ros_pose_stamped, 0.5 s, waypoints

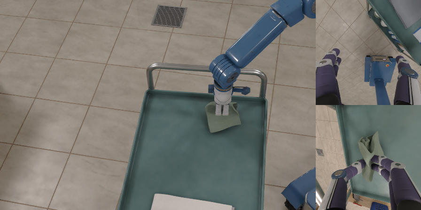R 593 -330 906, -11 -18 -98, 58 79 -21, 8, tips 0 -13 145, 12 12 145, -12 13 146. L 659 225 826, 0 0 -100, 0 -100 0, 126, tips 0 75 145, 12 -74 147, -12 -74 147. Camera 1274 558 2261, -29 -57 -77, -85 52 -7
right_pose: {position: {x: 0.5926, y: -0.3301, z: 0.9061}, orientation: {x: -0.309, y: -0.945, z: 0.104, w: 0.024}}
right_gripper: {position: 0.0083}
right_thumb: {thumb_x: 0.0000, thumb_y: -0.0130, thumb_z: 0.1449}
right_index: {index_x: 0.0115, index_y: 0.0121, index_z: 0.1453}
right_middle: {middle_x: -0.0115, middle_y: 0.0126, middle_z: 0.1456}
left_pose: {position: {x: 0.6588, y: 0.2249, z: 0.8256}, orientation: {x: -1.000, y: 0.000, z: 0.002, w: 0.000}}
left_gripper: {position: 0.1261}
left_thumb: {thumb_x: 0.0000, thumb_y: 0.0752, thumb_z: 0.1454}
left_index: {index_x: 0.0115, index_y: -0.0741, index_z: 0.1465}
left_middle: {middle_x: -0.0115, middle_y: -0.0741, middle_z: 0.1465}

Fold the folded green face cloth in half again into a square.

right_pose: {position: {x: 0.6057, y: -0.3465, z: 0.9141}, orientation: {x: -0.185, y: -0.956, z: 0.227, w: 0.030}}
right_gripper: {position: 0.0000}
right_thumb: {thumb_x: 0.0000, thumb_y: -0.0033, thumb_z: 0.1409}
right_index: {index_x: 0.0115, index_y: 0.0065, index_z: 0.1424}
right_middle: {middle_x: -0.0115, middle_y: 0.0057, middle_z: 0.1429}
left_pose: {position: {x: 0.6586, y: 0.2250, z: 0.8257}, orientation: {x: -1.000, y: 0.000, z: 0.001, w: 0.000}}
